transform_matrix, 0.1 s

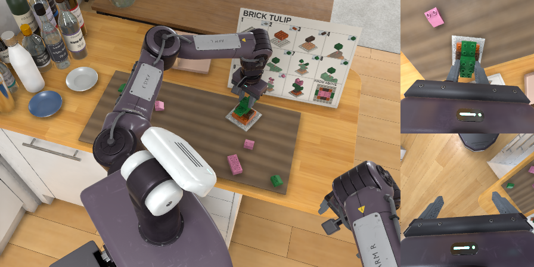R 407 -175 323, 0 0 -100, 0 100 0, 110. L 572 356 105, 0 0 -100, -26 96 0, 30. Base. Camera -20 -232 1176, 30 45 -84, 83 -56 0
right matrix: -1.000 0.000 -0.001 0.407 0.000 1.000 -0.001 -0.175 0.001 -0.001 -1.000 0.323; gripper: 0.110
left matrix: -0.965 -0.262 -0.004 0.572 -0.262 0.965 0.000 0.356 0.004 0.001 -1.000 0.105; gripper: 0.030
base: 0.000 0.000 0.000

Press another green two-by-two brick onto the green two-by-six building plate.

right matrix: -1.000 0.000 -0.001 0.408 0.000 1.000 0.000 -0.175 0.001 0.000 -1.000 0.323
left matrix: -0.965 -0.262 -0.005 0.571 -0.262 0.965 0.000 0.355 0.004 0.001 -1.000 0.102; gripper: 0.020
